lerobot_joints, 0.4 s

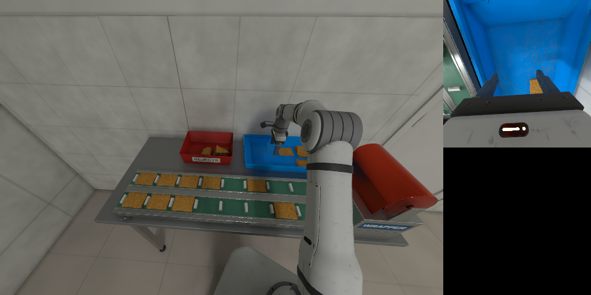R joints -21 45 74 0 62 86, 668 232 108, -1 0 -100, 91 42 -1, 82. Torso joints 490. Base. Head 29 44. Camera -4 191 686, 63 36 -69, 49 -87 0
{"j1.pos": -20.8, "j2.pos": 45.1, "j3.pos": 73.5, "j4.pos": 0.2, "j5.pos": 61.9, "j6.pos": 85.6, "grip.pos": 75, "t1.pos": 490.2, "forward.pos": 0.0, "left.pos": 0.0, "turn_left.pos": 0.0, "pan.pos": 29.4, "tilt.pos": 43.6}

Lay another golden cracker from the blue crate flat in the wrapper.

{"j1.pos": -14.8, "j2.pos": 55.7, "j3.pos": 53.0, "j4.pos": 0.0, "j5.pos": 71.7, "j6.pos": 79.7, "grip.pos": 75, "t1.pos": 490.2, "forward.pos": 0.2, "left.pos": 0.0, "turn_left.pos": 0.0, "pan.pos": 29.4, "tilt.pos": 43.6}
